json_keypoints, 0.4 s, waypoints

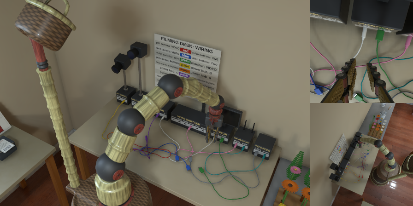R 663 -226 967, 1 0 -100, 23 -97 0, 26. Base. Camera -595 -626 2271, 66 41 -63, 52 -85 -1
{"arm": {"points": [662.1, -226.0, 1086.7, 657.7, -203.8, 966.6, 668.3, -248.6, 966.7]}, "base": [0.0, 0.0, 0.000]}

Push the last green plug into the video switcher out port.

{"arm": {"points": [553.7, -245.6, 1105.5, 535.5, -227.4, 985.5, 571.5, -264.7, 985.5]}}
